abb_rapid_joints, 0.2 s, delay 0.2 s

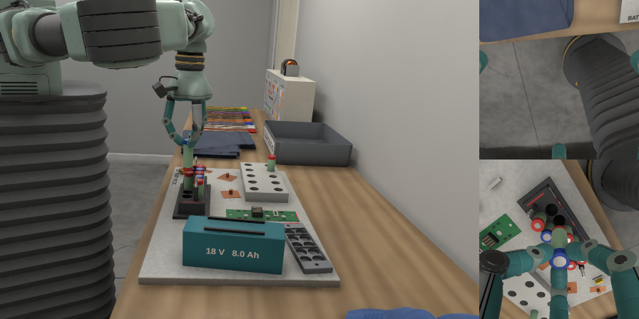R joints 102 76 -94 134 -120 114 109, 331 -347 172, 0 0 -100, -2 100 0, 15, tips 0 -15 145, 14 8 145, -14 8 145. L joints 115 28 -87 101 -108 124 -57, 440 103 331, 0 0 -100, 0 -100 0, 142, tips 0 82 147, 71 -41 147, -71 -41 147. Torso joints 391. Base. Camera 60 -1074 379, 46 83 -30, 88 -47 6
T_ROB_R: MoveAbsJ [102.1,76.2,-93.9,133.7,-120.5,114.5,108.6], vmax, fine, tool0;
T_ROB_R: g_MoveTo 14.6;
T_ROB_R: Set_thumb [0.0,-14.8,145.1];
T_ROB_R: Set_index [13.7,7.7,145.2];
T_ROB_R: Set_middle [-13.5,7.6,145.2];
T_ROB_L: MoveAbsJ [114.9,28.1,-86.8,101.4,-108.4,123.9,-57.0], vmax, fine, tool0;
T_ROB_L: g_MoveTo 142.1;
T_ROB_L: Set_thumb [0.0,82.0,146.6];
T_ROB_L: Set_index [71.1,-41.0,146.5];
T_ROB_L: Set_middle [-71.1,-41.0,146.5];
Set_torso [391.1];
Set_base [0.0,0.0,0.0];

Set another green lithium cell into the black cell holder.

T_ROB_R: MoveAbsJ [94.9,76.6,-96.0,134.5,-124.3,107.3,113.1], vmax, fine, tool0;
T_ROB_R: g_MoveTo 0.3;
T_ROB_R: Set_thumb [0.0,3.2,135.0];
T_ROB_R: Set_index [-10.3,-6.2,129.3];
T_ROB_R: Set_middle [9.8,-4.9,129.7];
T_ROB_L: MoveAbsJ [115.0,28.1,-86.7,101.6,-108.4,124.0,-56.9], vmax, fine, tool0;
Set_base [0.1,0.1,0.0];
